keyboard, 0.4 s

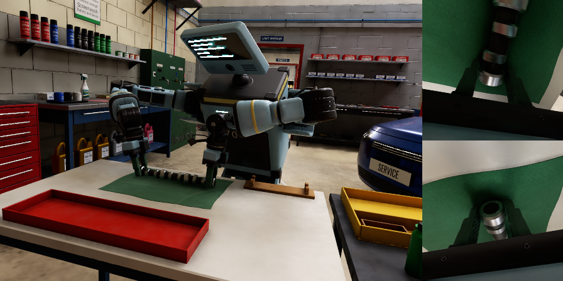R -242 334 1047, 23 97 -7, 31 0 95, 39. L 18 330 962, -8 100 4, 31 -1 95, 39. Base. Camera 354, 1 19 98, 100 -6 0

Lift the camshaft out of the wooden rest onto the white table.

R> r3 z15 L> r3 z15
